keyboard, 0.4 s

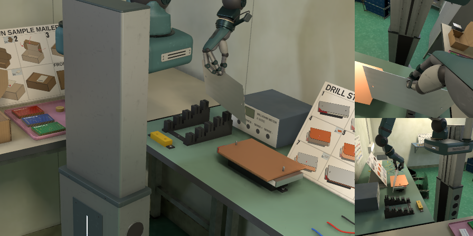R 168 576 1834, 30 92 -24, -90 20 -38, 0, tips 14 42 124, 21 51 126, 3 53 125. Base. Camera 849, 2 38 93, 100 -5 0

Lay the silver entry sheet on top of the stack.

> d45 f3 s62 i11 e9 l7
